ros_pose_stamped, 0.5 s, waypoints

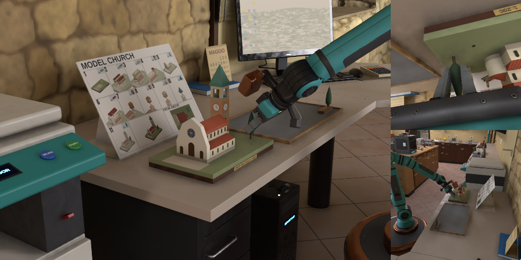R 589 -82 65, 56 -38 -74, 55 84 -1, 19. Camera 693 1395 535, 4 -95 -31, -100 -4 -1
pose: {position: {x: 0.5889, y: -0.0822, z: 0.0645}, orientation: {x: 0.263, y: 0.894, z: -0.110, w: 0.344}}
gripper: {position: 0.0193}

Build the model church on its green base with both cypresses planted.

pose: {position: {x: 0.5888, y: -0.0825, z: 0.0563}, orientation: {x: 0.265, y: 0.896, z: -0.103, w: 0.341}}
gripper: {position: 0.0093}
